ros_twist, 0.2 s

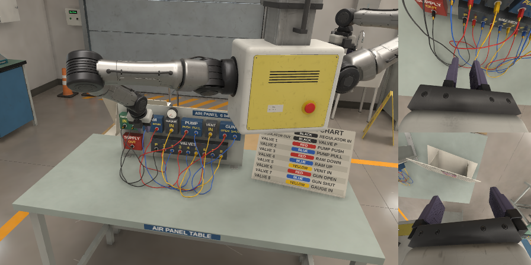R 326 -402 564, 0 0 -100, 0 -100 0, 94. L 308 456 279, 49 -16 -86, -33 -95 -1, 26. Base. Camera -918 419 828, 89 -15 -43, -15 -99 3

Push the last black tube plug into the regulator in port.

right_twist: {linear: {x: 0.000, y: 0.000, z: 0.000}, angular: {x: 0.00, y: 0.00, z: 0.00}}
right_gripper: {position: 0.094}
left_twist: {linear: {x: -0.042, y: -0.024, z: 0.005}, angular: {x: -0.01, y: -0.04, z: 0.00}}
left_gripper: {position: 0.026}
cmd_vel: {linear: {x: 0.000, y: 0.000}, angular: {z: 0.00}}
